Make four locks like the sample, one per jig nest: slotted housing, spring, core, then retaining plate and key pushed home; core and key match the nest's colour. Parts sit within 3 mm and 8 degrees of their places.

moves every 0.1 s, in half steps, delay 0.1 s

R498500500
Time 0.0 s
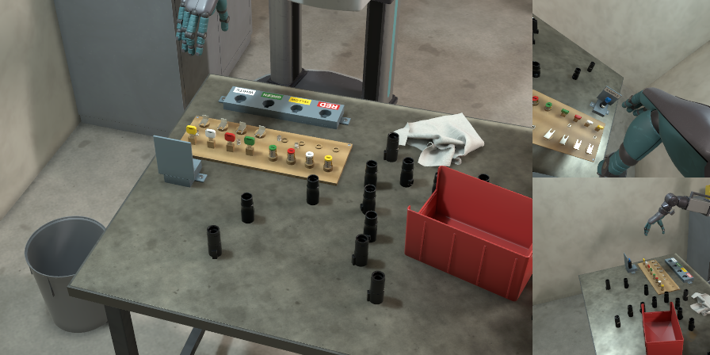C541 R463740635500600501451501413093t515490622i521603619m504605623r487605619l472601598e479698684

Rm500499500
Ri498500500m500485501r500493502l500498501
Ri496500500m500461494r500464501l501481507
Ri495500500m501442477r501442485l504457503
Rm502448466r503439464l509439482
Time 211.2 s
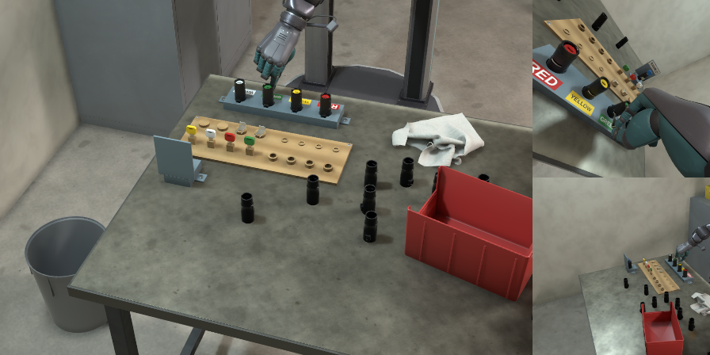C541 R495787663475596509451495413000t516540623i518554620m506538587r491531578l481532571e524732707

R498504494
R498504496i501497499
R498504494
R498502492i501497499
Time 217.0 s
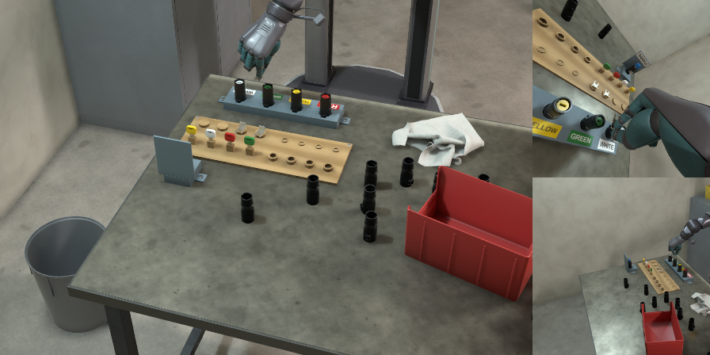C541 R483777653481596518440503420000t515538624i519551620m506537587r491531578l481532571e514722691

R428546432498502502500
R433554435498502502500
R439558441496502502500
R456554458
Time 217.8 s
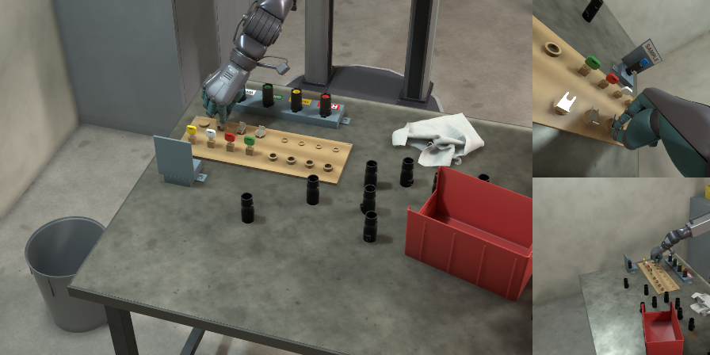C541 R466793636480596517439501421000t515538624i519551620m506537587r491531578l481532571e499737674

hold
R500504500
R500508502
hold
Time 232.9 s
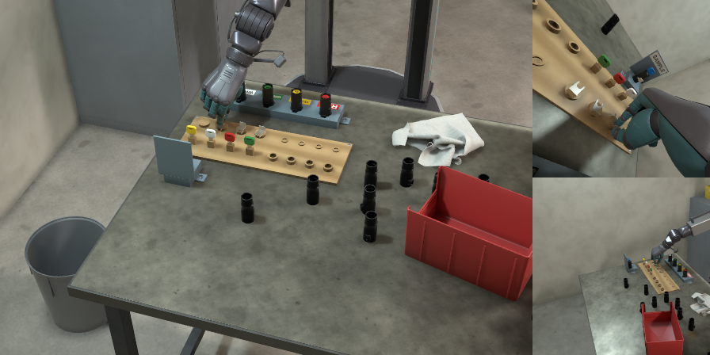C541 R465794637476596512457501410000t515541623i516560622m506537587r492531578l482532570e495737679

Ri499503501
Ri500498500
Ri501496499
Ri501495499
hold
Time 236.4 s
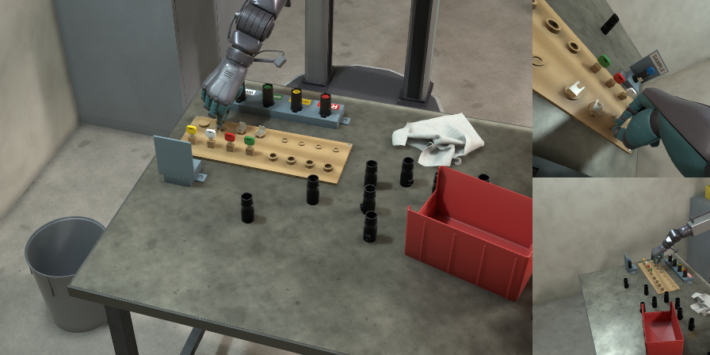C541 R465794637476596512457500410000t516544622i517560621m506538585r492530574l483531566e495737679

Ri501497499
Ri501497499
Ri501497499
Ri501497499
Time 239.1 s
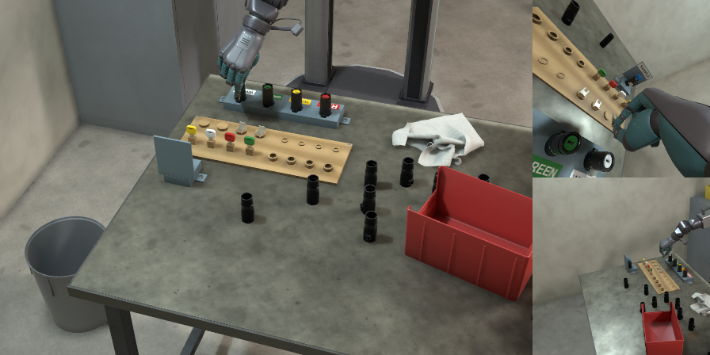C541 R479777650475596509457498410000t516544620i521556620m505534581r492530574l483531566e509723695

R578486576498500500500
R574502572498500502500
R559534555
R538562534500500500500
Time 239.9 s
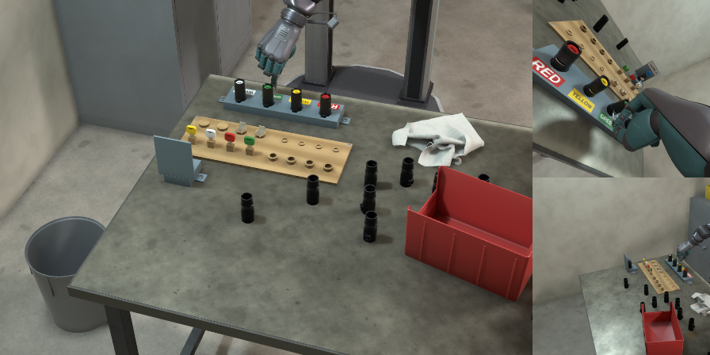C541 R495787664474596507457495410000t516544620i521556620m505534581r492530574l483531566e524731710

hold
hold
R498500498500502500500
R498498496498512500500
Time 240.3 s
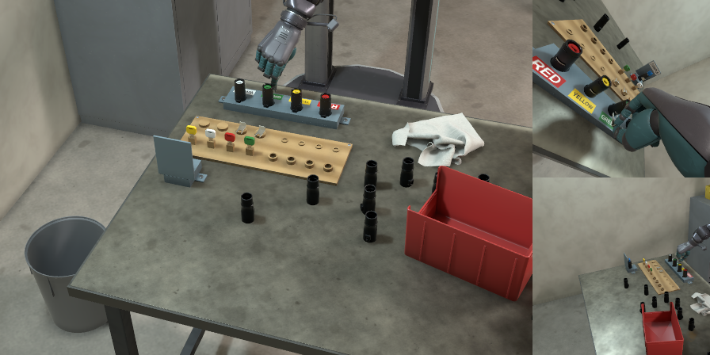C541 R495787665474596508456495410000t516544620i521556620m505534581r492530574l483531566e524731710

R498498494496520502500
R498500494494524502500
R498500494494522502500
R498500494496514502500
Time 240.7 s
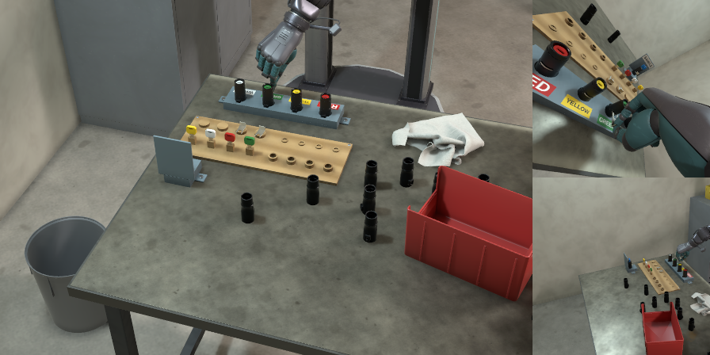C541 R495787664474596508443491419000t516544620i521556620m505534581r492530574l483531566e527732707

R498502494
R498504494
R498506494
R498504492m501498498
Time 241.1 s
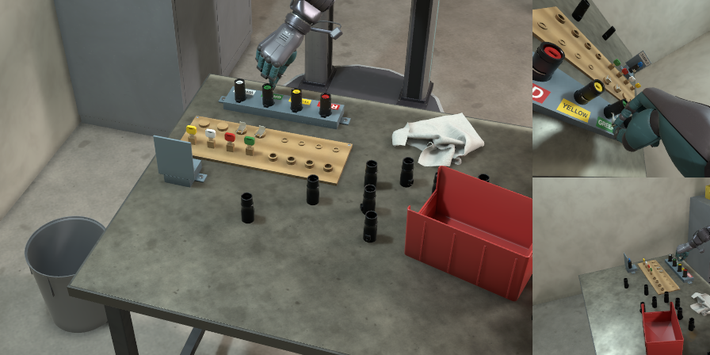C541 R495787663473596508441490420000t516544620i521556620m505534581r492530574l483531566e527733706

R495500490
hold
Rm500498497
hold
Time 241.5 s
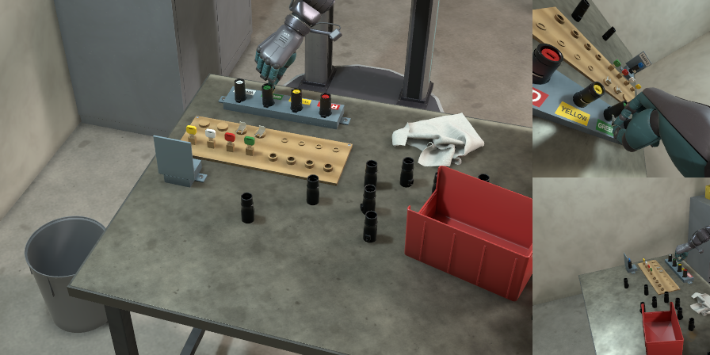C541 R494787661473596508441490420000t516543620i521556619m505533580r492530574l483531566e527733705

hold
Rt498494500i500505501m500498497
Rt499493501i500499500
Rt499492502i500498500m500498497
Rt498491501m500498497
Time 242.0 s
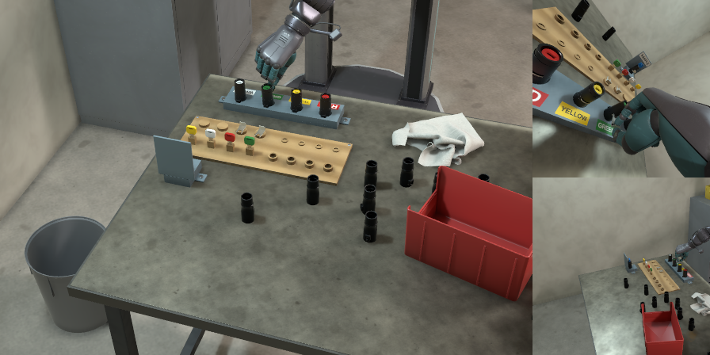C541 R494787661473596508441490420000t515537621i521556620m505531578r492530574l483531566e527733705

Rt498492501i500498500m500498497
Rm500499497
Rt499498500i500502501
R498500498i500504501
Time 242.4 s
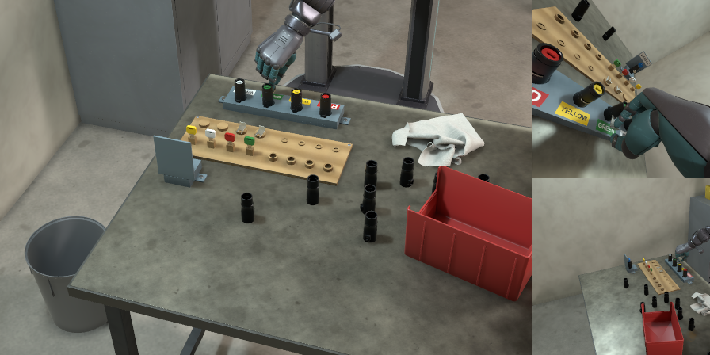C541 R494787661473596508441490420000t513530622i520554620m505529574r492530574l483531566e527733705

Ri500504501
Ri500505502
Ri500504501
Ri500505501
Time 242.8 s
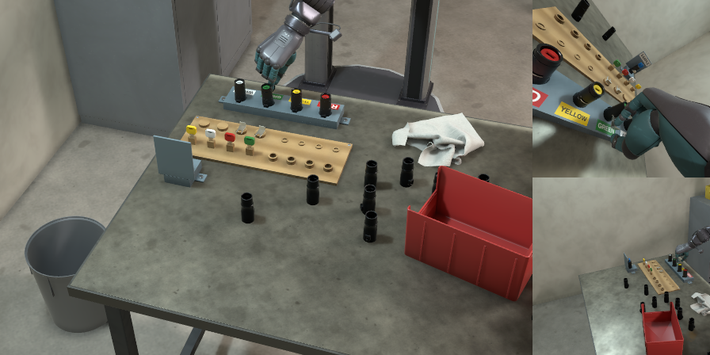C541 R494787661473596508441490420000t513530622i520558621m505529574r492530574l483531566e527733704

Ri501502500
Ri501503501
Ri501502501
Ri500501501
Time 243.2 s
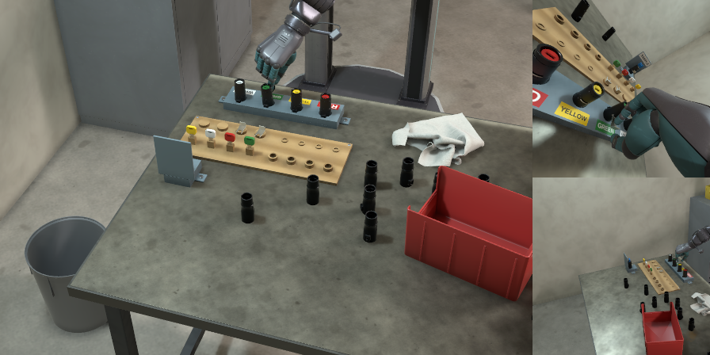C541 R494787661473596508441490420000t513530622i521559622m505529574r492530574l483531566e527733705

R500492502500498500500
R500480508498492502500i499502500
R501484514492484506500i500502500
R501496520486476509500
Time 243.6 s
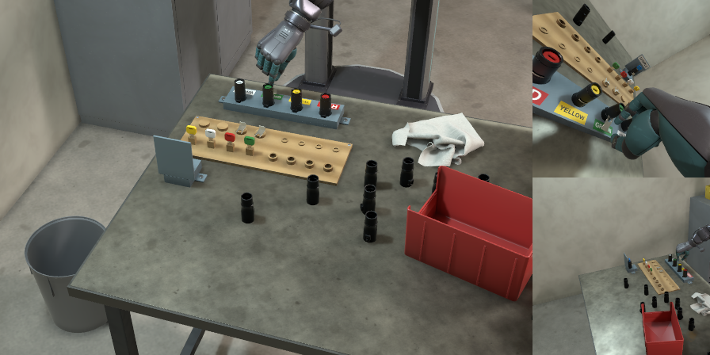C541 R495784663471596504446487417000t513530622i521561622m505529574r492530574l483531566e527731709

R501504522482472509500i500498500
R501506522482472509500i500498500
R501516516484474509500i500498500
R498528508486478507500i500498500
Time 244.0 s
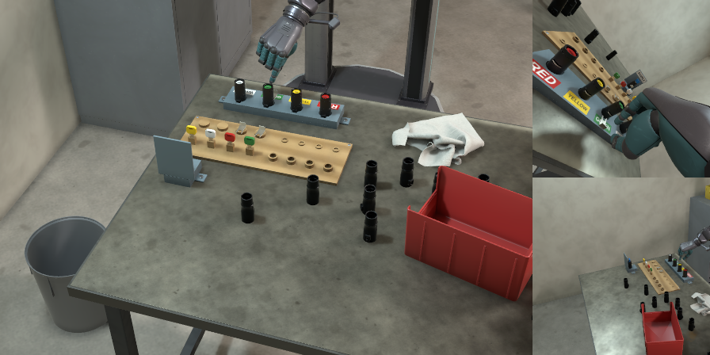C541 R495786667465593485466473410000t513530622i521560622m505529574r492530574l483531566e526736722

R496526494492486504500
R493514484496494502500
R493504478
R493500480
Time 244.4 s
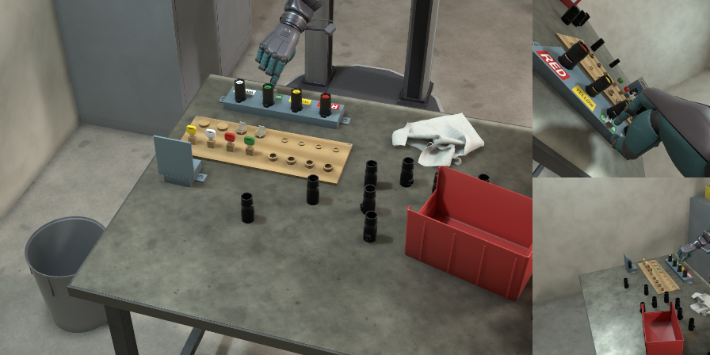C541 R494789664464591479472469409000t513530622i521558622m505529574r492530574l483531566e524741722

R495500488
R498500496
hold
hold
R500498500502508498500
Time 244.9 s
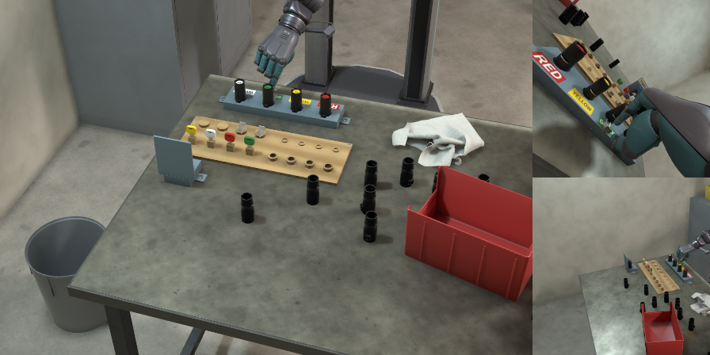C541 R494789662464591479472469409000t513530622i521558622m505529574r492530574l483531566e523741720

R502496502506516496500
R504496500506522496500
R502498496506524496500
R502498494508524496500
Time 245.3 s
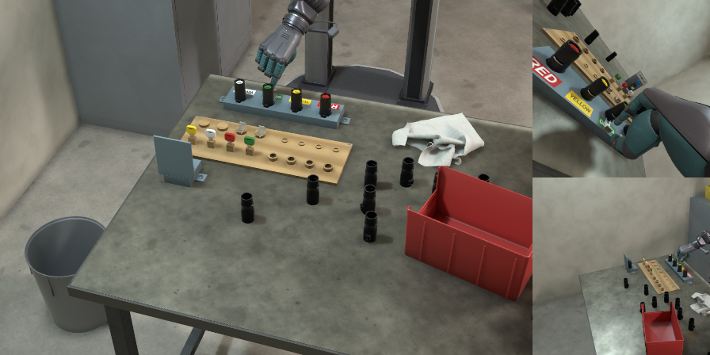C541 R494788663465593488458473413000t513530622i521558622m505529574r492530574l483531566e527738716

R502498496508524496500
R502500496508526496500
R502500494508526496500
R502500494508524496500
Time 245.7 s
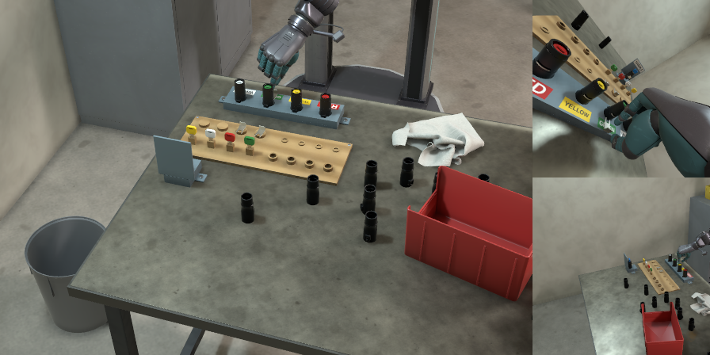C541 R495788662467594499442479422000t513530622i521558622m505529574r492530574l483531566e530737709

R502500496506520496500
R500500498504512496500
hold
hold
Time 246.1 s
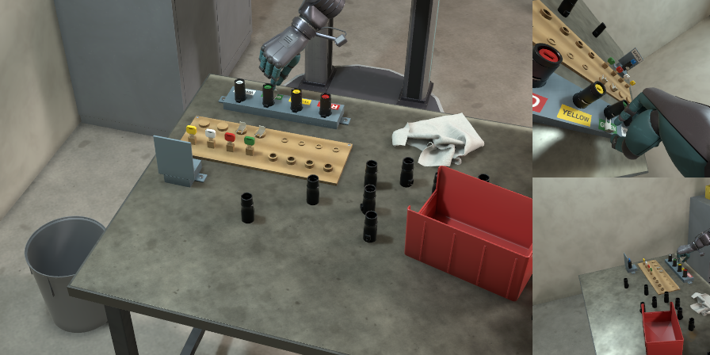C541 R495788662470595505434483427000t513530622i521558622m505529574r492530574l483531566e531736705

hold
R500500498t500506500
hold
Rt501506500
hold
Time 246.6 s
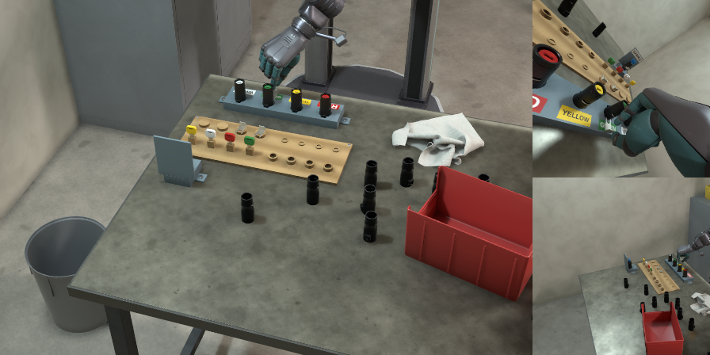C541 R496788662470595505434483427000t513535622i521558622m505529574r492530574l483531566e531736705

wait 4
R498500500
hold
hold
hold
R498506498
R498510500
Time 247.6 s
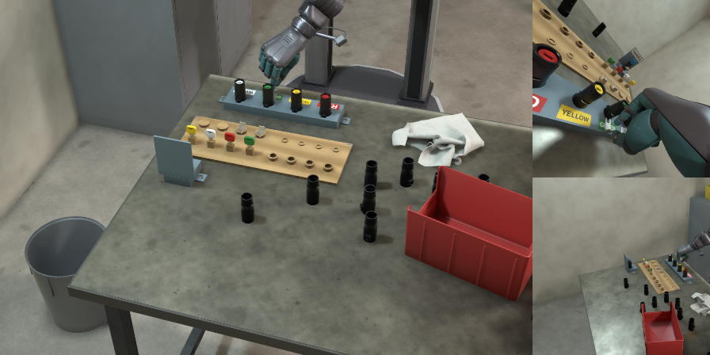C541 R495788662470595505434483427000t514536622i521558622m505529574r492530574l483531566e531736705

R498510500500498500500
R498510500
R498512500500498500500
R498510498500498500500
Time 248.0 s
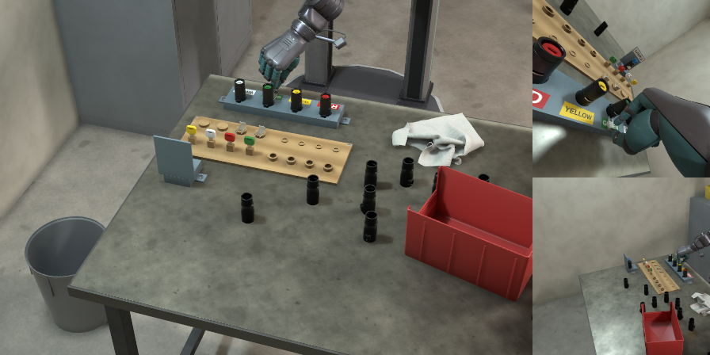C541 R495791663469595505435483426000t514536622i521558622m505529574r492530574l483531566e531738705

R498506498500498500500
hold
hold
hold
Rt502512496i501497499
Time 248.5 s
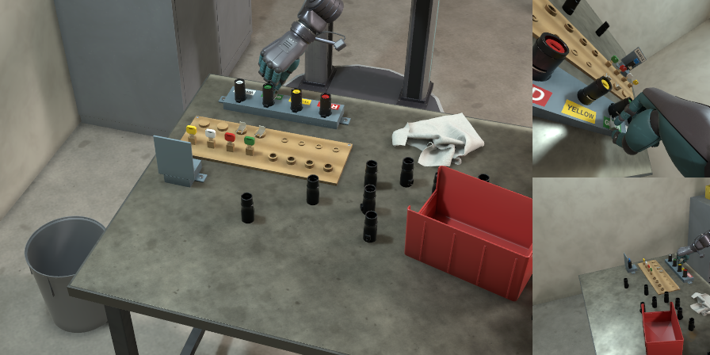C541 R495791662469595505435483426000t514536622i521558622m505529574r492530574l483531566e531738705

hold
Rt502511496i500497499
Rt503512495i500495499
R498502498t503512494i499495498
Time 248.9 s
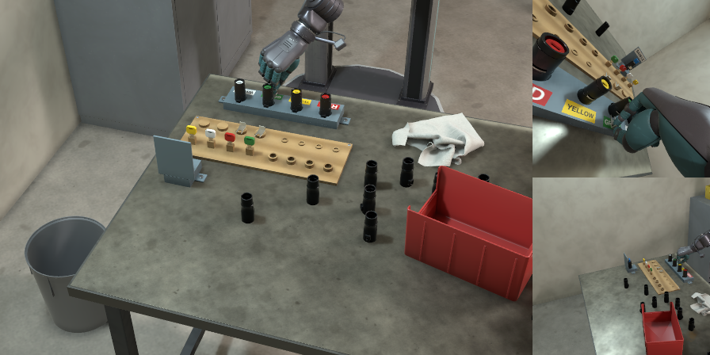C541 R495791663469595505435483426000t515543620i521555621m505530574r492530574l483531566e531738706

Rt503512494i499495498
hold
Rt504511495
Rt504509496
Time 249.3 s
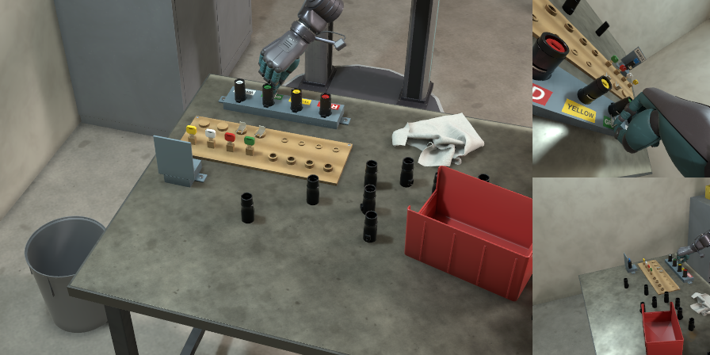C541 R495791663469595505435483426000t515544619i521555621m505530574r492530574l483531566e531738706

Rt504508497
Rt504507498
hold
R500500498
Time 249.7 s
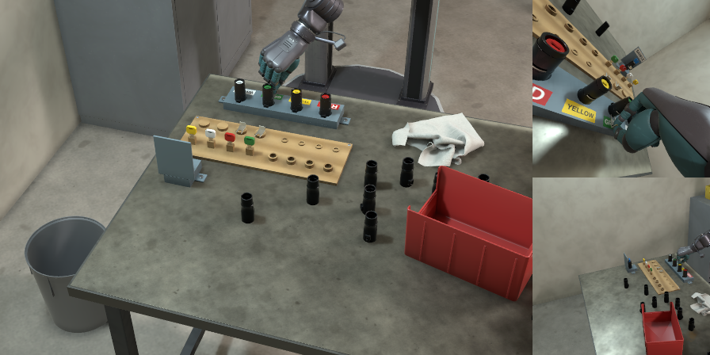C541 R495791663469595505435483426000t515543620i521555621m505530574r492530574l483531566e531738706

R500494502
R500488508
R500480508
R500478504
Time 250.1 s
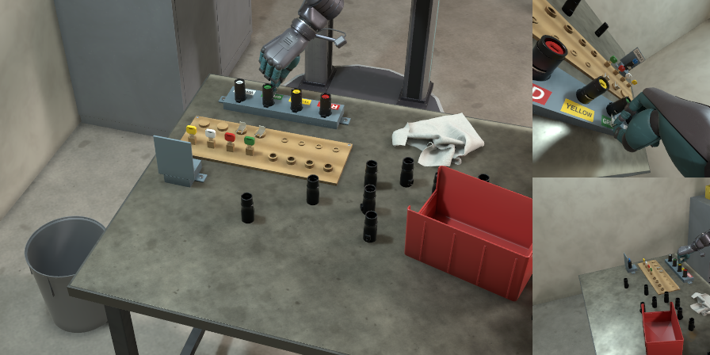C541 R496789664469595505435483426000t516544620i521556621m505530574r492530574l483531566e531736707

R500484502
hold
hold
hold
R498502498496496502500
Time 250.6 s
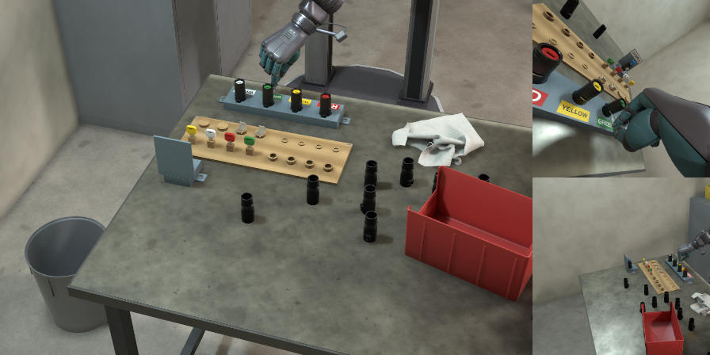C541 R496787664469595505435483426000t516544620i521556621m505530574r492530574l483531566e531734708

R496502498490492505500
R494504500486488505500
R496504502484486505500
R496504500486488505500
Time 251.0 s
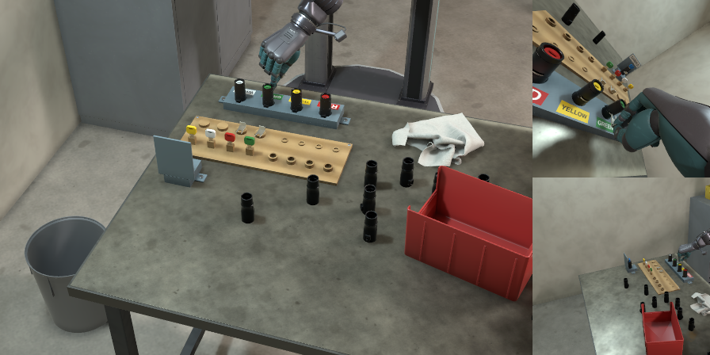C541 R495787664466594495441475423000t516544620i521556621m505530574r492530574l483531566e531737713

hold
R498504496
R498506494
R498506492
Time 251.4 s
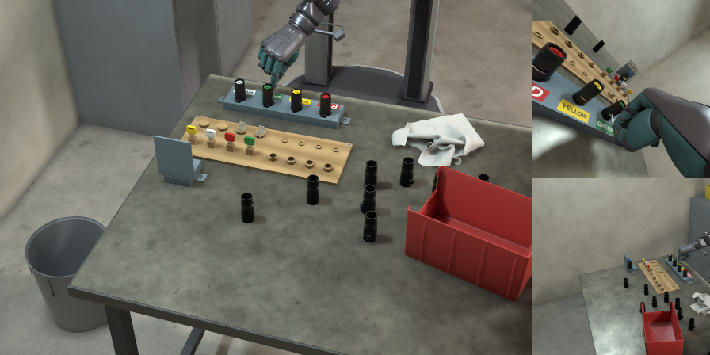C541 R495788663465593490445471422000t516544620i521556621m505530574r492530574l483531566e530739714

R495502490
R496500492
hold
R498500498
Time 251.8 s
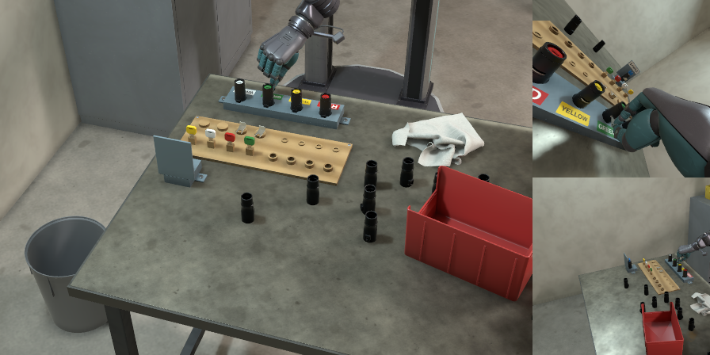C541 R494788662465593490444471422000t516544620i521556621m505530574r492530574l483531566e530739713

hold
hold
hold
R498500498
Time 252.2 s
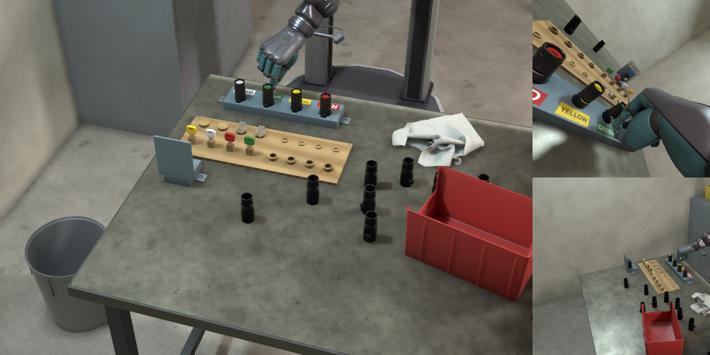C541 R494788662465593490444471422000t516544620i521556621m505530574r492530574l483531566e530739713

R498500496
R498500494
hold
hold
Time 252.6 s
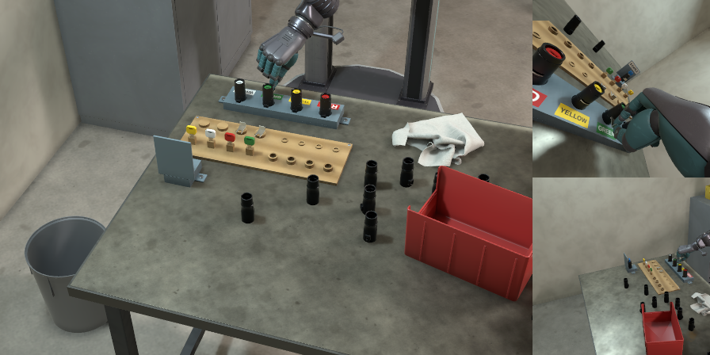C541 R494788661465593490444471422000t516544620i521556621m505530574r492530574l483531566e530739712

hold
Rt499493501i500499500
Rt500493501i500499500
Rt500493501i500499500
Rt500493501i500501500r500500501
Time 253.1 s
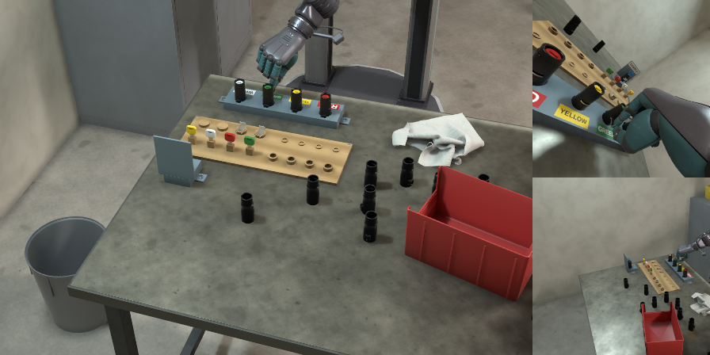C541 R494788661465593490444471422000t516539621i521555621m505529574r492530574l483531566e530739712

Rt499493501i500501500r500501500
Rt499494501r500500499
Rt499496500r500500499
Rt499498500
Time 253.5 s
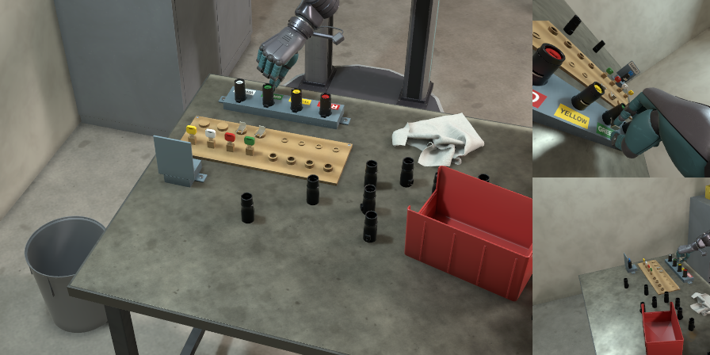C541 R494788661465593490444471422000t515531622i521556621m505529574r492531575l483531566e530739712

hold
hold
R498486502500498500500
R500474506500494502500
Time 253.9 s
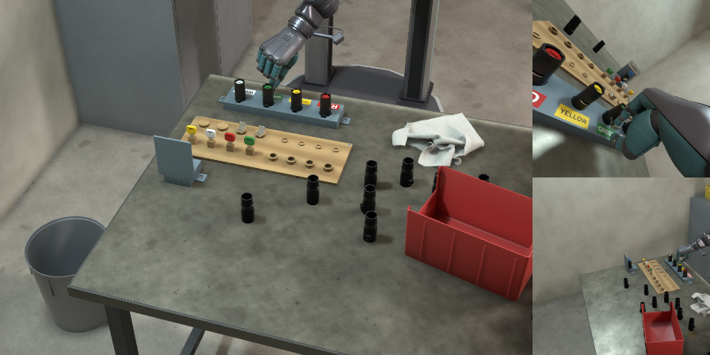C541 R494787661465593490445471422000t514530622i521556621m505529574r492531575l483531566e529738712

R503480512500486508500
R503496516503478514500
R501504520503472516500
R499508520503472516500
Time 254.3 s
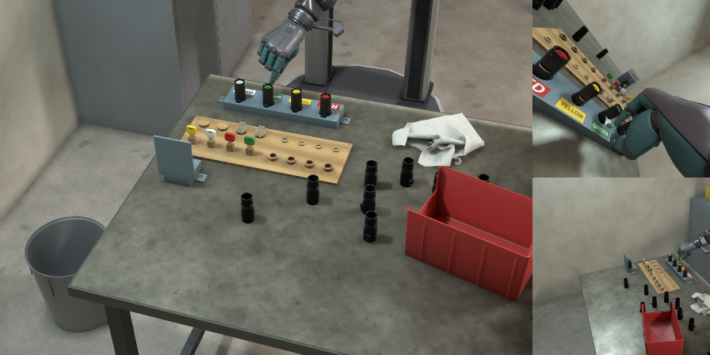C541 R495785664459590485460468414000t514530622i521556621m505529574r492531575l483531566e529737719

R499516514501474516500
R500526504501478514500
R498522492502486508500
R493510484500494502500
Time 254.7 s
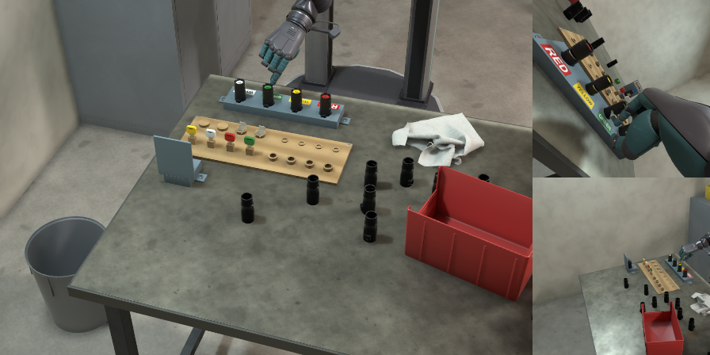C541 R494788665453586479477466409000t514530622i521556621m505529574r492531575l483531566e528742723

R493504480500498500500
R493502482
R495500488
hold
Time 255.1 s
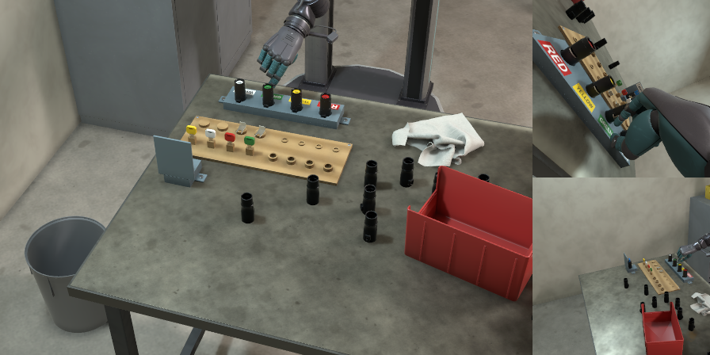C541 R493789662453586479478466409000t514530622i521555621m505529574r492531575l483531566e526743720

hold
R501478510
R501456512500502498500
R492442492504512494500
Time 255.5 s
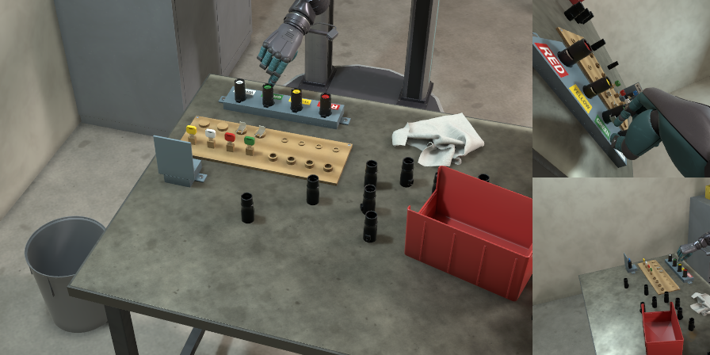C541 R494784664454586479477466409000t514530622i521556621m505529574r492531575l483531566e527739722

R478444463507522490500
R469456442509528486500
R462472430507530486500
R458496422507530486500
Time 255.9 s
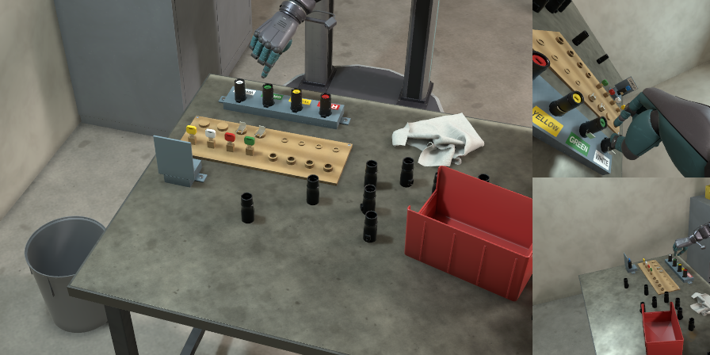C541 R488775654459591493457474413000t514530622i521556621m505529574r492531575l483531566e524728706

R454520420505528486500
R456546426503522488500
R463564436502516492500
R469562447502512496500
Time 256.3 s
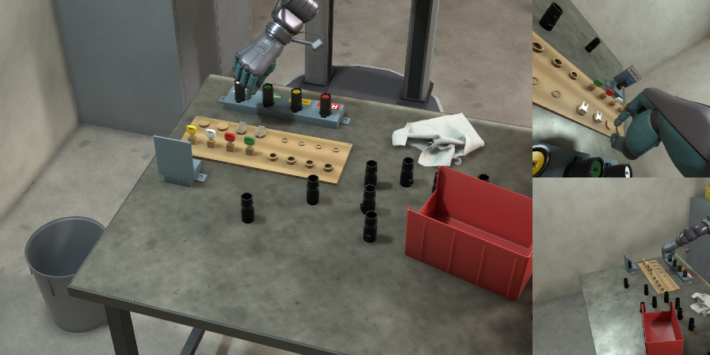C541 R480784638468595502441482421000t514530622i521556621m505529574r492531575l483531566e516734684

R478546463500508498500
R489524481
hold
hold
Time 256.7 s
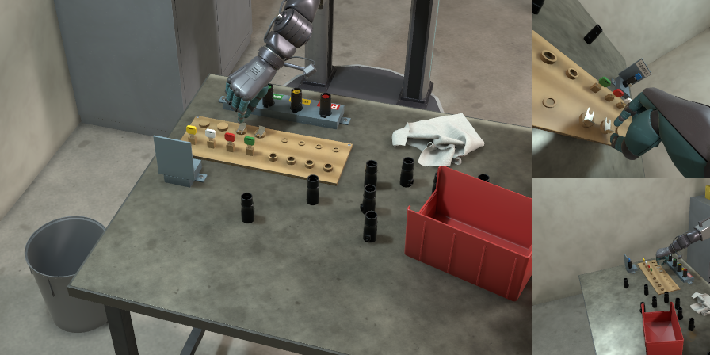C541 R477790633469595504438483423000t514530622i521556621m505529574r492531575l483531566e514739678

hold
R498500500
hold
hold
R498500500
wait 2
Rt500505501i500498500
hold
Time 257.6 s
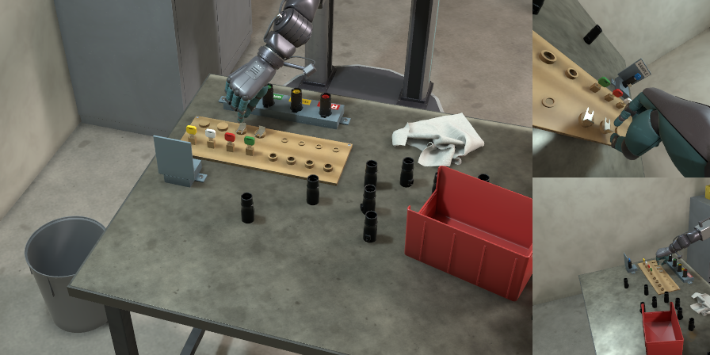C541 R477790633469595503438482423000t514530622i521556621m505529574r492531575l483531566e514739678

Rt501505500
Ri500503501
Rt500502500
Rt500501500
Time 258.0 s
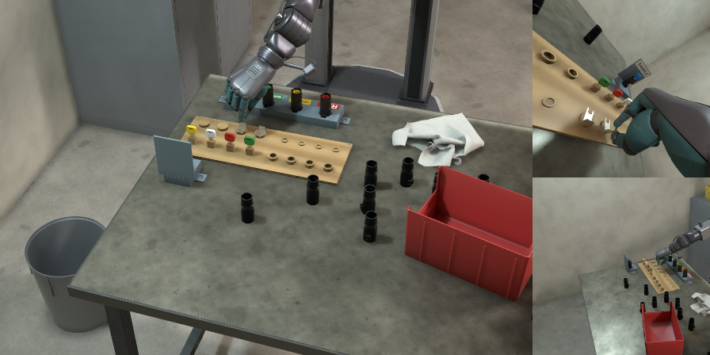C541 R477790633469595503438482423000t515535622i521556621m505529574r492531575l483531566e514739678

hold
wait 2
R498508502502500498500
R498516502
R498518500
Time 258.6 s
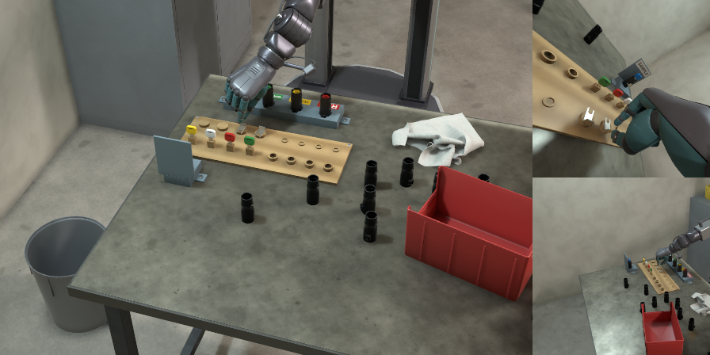C541 R477791634469595504438483423000t515536622i521558622m505529574r492531575l483531566e513740678

R500514500
R500508500
hold
R498502500
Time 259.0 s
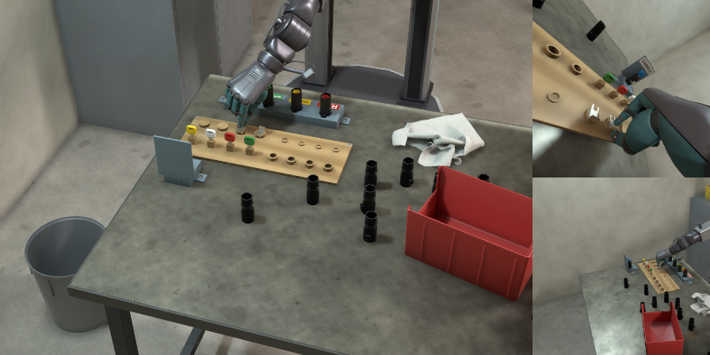C541 R477793634469595504438483423000t515536622i521558622m505529574r492531575l483531566e513741678

hold
Rt501509498i500497499
Rt502512496i500498500
Rt502512496i500498500
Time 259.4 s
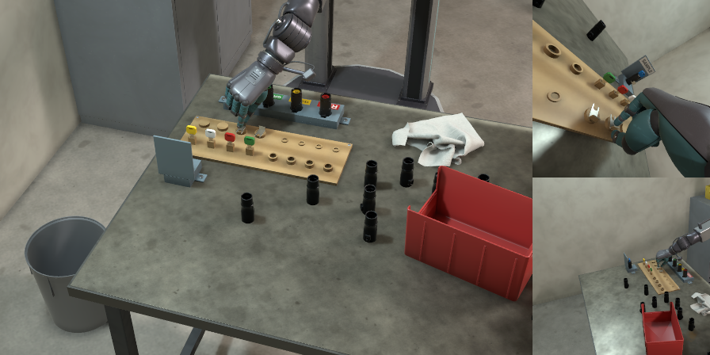C541 R477794634469595504438483423000t516540621i521556621m505529574r492531575l483531566e513742678

Rt502512495i500496499
Rt502513494i500496499
Rt502512494
Rt502512493i500496499
